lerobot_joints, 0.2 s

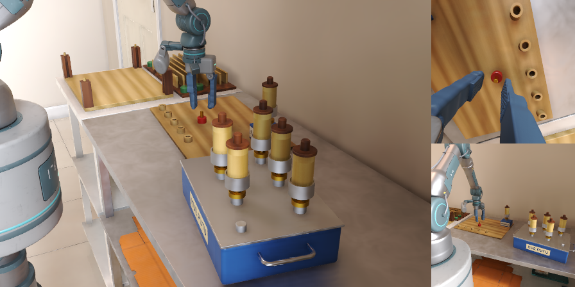R joints -31 46 96 0 37 -39, 533 305 68, 1 1 -100, -94 35 0, 38. Torso joints 209. Base. Camera 456 -1042 572, 9 90 -43, 99 -10 -1
{"j1.pos": -31.2, "j2.pos": 46.1, "j3.pos": 95.7, "j4.pos": 0.2, "j5.pos": 37.4, "j6.pos": -38.8, "grip.pos": 42, "t1.pos": 208.6, "forward.pos": 0.0, "left.pos": 0.0, "turn_left.pos": 0.0}

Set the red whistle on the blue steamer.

{"j1.pos": -31.2, "j2.pos": 48.4, "j3.pos": 95.6, "j4.pos": 0.2, "j5.pos": 35.3, "j6.pos": -38.7, "grip.pos": 42, "t1.pos": 208.5, "forward.pos": 0.1, "left.pos": 0.1, "turn_left.pos": 0.0}
